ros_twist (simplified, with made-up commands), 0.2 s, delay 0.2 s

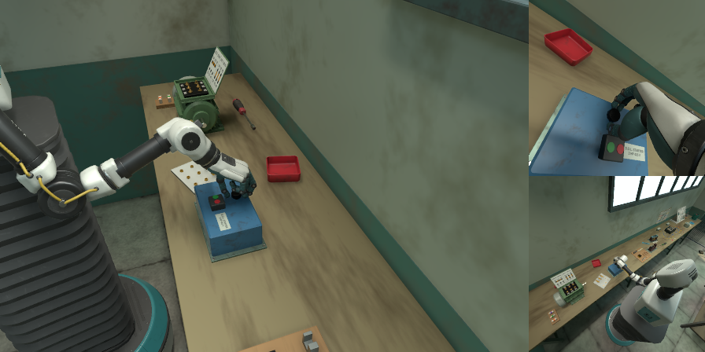R 507 -321 100, 1 1 -100, 93 -37 0, 31, tips 15 24 124, 23 70 126, 7 70 126, -10 39 65, -21 39 58. Base. Camera 191 -1047 747, 39 70 -60, 87 -50 -1

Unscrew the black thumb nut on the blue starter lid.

twist: {linear: {x: 0.001, y: -0.002, z: -0.003}, angular: {x: 0.01, y: 0.01, z: -2.05}}
gripper: {position: 0.031}
thumb: {thumb_x: 0.000, thumb_y: 0.000, thumb_z: 0.000}
index: {index_x: 0.000, index_y: 0.000, index_z: 0.000}
middle: {middle_x: 0.000, middle_y: 0.000, middle_z: 0.000}
ring: {ring_x: 0.000, ring_y: 0.000, ring_z: 0.000}
little: {little_x: 0.000, little_y: 0.000, little_z: 0.000}
cmd_vel: {linear: {x: 0.000, y: 0.000}, angular: {z: 0.00}}
